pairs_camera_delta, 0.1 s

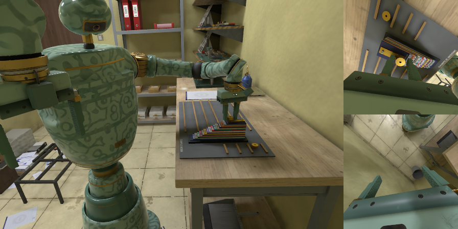R -223 51 362, 5 92 40, 56 -35 75, 110. L 245 11 831, 4 91 40, -98 12 -16, 34. Base. Camera 463, -5 -92 -40

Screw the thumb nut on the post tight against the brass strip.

R: position x=+0 y=+0 z=+0 | L: position x=+0 y=+0 z=+0 rotation rx=-1.2 ry=-26.1 rz=-11.4 | base forward=+0 left=+0 turn_left=+0.0
